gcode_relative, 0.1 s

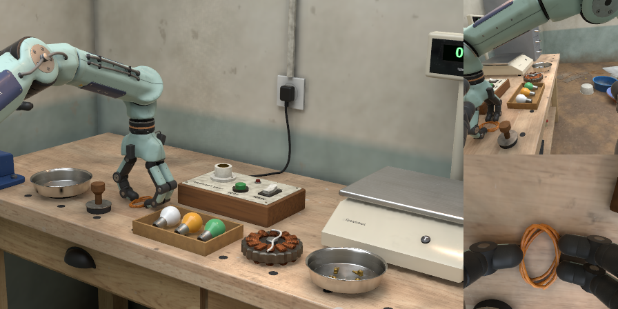R 764 -60 2, 0 0 -100, 5 -100 0, 34, tips 0 -30 158, 15 26 160, -15 28 160. L 515 139 248, 19 -98 -7, -98 -19 -3, 152, tips 0 92 177, 15 -91 178, -15 -91 178. Camera -505 -1261 624, 77 57 -28, 60 -80 1

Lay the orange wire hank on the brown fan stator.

T1 G91 G1 X0.3 Y0.3 Z3.4 A0.0 B0.0 C0.0 S19.0
